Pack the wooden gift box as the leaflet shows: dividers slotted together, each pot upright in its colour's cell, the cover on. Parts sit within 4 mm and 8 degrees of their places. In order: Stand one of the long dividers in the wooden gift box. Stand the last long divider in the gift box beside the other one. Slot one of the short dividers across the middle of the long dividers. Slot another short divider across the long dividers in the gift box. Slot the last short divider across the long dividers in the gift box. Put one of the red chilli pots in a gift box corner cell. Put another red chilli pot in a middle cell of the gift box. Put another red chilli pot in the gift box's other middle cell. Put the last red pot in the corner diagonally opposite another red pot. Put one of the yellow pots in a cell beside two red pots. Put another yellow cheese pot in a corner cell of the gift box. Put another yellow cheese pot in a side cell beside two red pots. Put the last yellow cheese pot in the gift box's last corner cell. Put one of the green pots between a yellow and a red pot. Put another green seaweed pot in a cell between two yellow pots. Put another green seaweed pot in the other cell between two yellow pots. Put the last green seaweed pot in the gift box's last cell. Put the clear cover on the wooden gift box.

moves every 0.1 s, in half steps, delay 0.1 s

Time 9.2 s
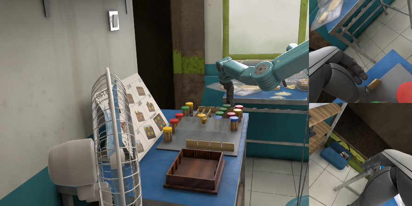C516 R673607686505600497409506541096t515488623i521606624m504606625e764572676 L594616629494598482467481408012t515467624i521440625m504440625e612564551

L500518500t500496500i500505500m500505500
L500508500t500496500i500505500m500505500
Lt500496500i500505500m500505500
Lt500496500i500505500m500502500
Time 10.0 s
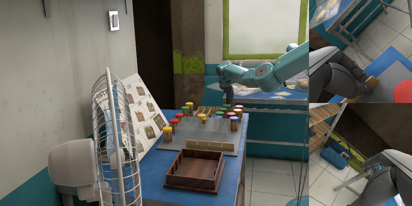C516 R673607686505600497409506541096t515488623i521606624m504606625e764572676 L594618629494598482467481408000t515461624i521447625m504447625e612564551

L499446498t501489496i499508497m500505498
L499438496500498500500
L493422483502494501500
L483412466501488502500
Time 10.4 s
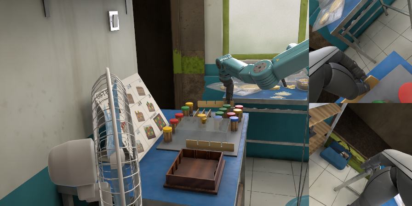C516 R673607686505600497409506541096t515488623i521606624m504606625e764572676 L593606629493598482468481407000t515460624i521447625m504447625e608560548

L470420441503480503500
L461436421505474504500
L455456407507468504500
L453472402507466504500
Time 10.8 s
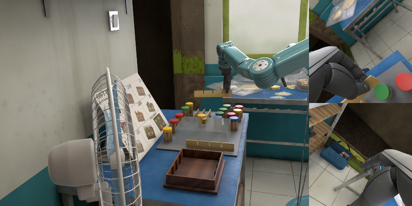C516 R673607686505600497409506541096t515488623i521606624m504606625e765572676 L586590615493599485483484403000t515461624i521447625m504447625e604558531

L451486401507466504500
L449494399505466504500
L449500399505466504500
L449500399507464504500
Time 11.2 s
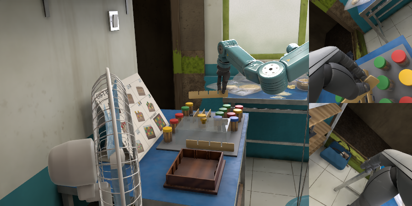C516 R673607686505600497409506541096t515488623i521606624m504606625e765572676 L576588594493599488509489401000t515461624i521447625m504447625e607558510

L449500399507464504500
L450500397507466504500e529478413
L450502397506466502500
L449500399506466502500
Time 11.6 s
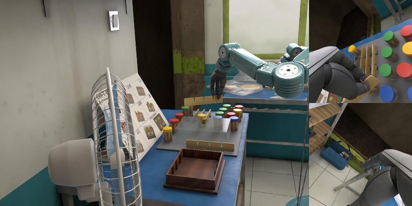C516 R673607686505600497409506541096t515488623i521606624m504606625e765572676 L566588572493599492534495406000t515461624i521447625m504447625e613554492

L449500399507464504500
L449500399507464504500
L450500397508464502500
L450500397508466502500
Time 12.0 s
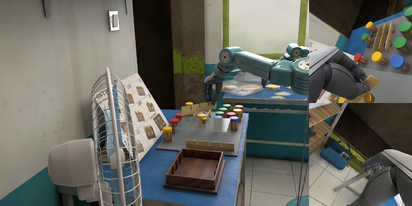C516 R673607686505600497409506541096t515488623i521606624m504606625e765572676 L555588550493600495558500418000t515460624i521447625m504447625e621548479

L449500399506466502500
L449500399506464502500
L449504399508464502500
L451510399508466502500
